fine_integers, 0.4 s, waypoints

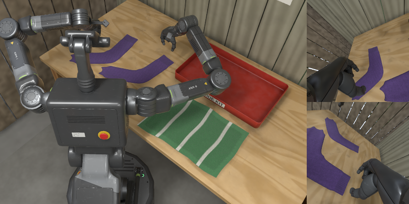R 519 -320 905, 0 0 -100, 72 69 0, 32, tips 15 14 125, 15 77 125, 6 44 74, -10 40 66, -22 39 60. L 482 33 984, 0 0 -100, -99 13 0, 32, tips 15 -14 125, 16 -77 125, 6 -44 74, -10 -40 66, -21 -39 60. Base. Camera -640 -263 1968, 60 1 -80, 2 -100 0
51949,-31967,90541,-12316,-28862,31,3159,1520,1360,12466,1528,7668,12546,590,4370,7429,-1016,4045,6587,-2157,3907,5982,48177,3265,98365,-20685,23580,-21,3154,1526,-1359,12466,1563,-7661,12547,594,-4366,7428,-1020,-4039,6629,-2108,-3917,5980,0,0,0

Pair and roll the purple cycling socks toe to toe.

51990,-31965,88126,-12323,-28859,24,1687,1517,2217,12415,1541,6718,12493,591,4372,7421,-1022,3979,6603,-2080,3861,5947,43905,1797,89694,-19691,24454,26,1851,1571,-2498,12315,1623,-6290,12344,595,-4361,7318,-1024,-4052,6533,-2090,-3915,5869,-9,25,0
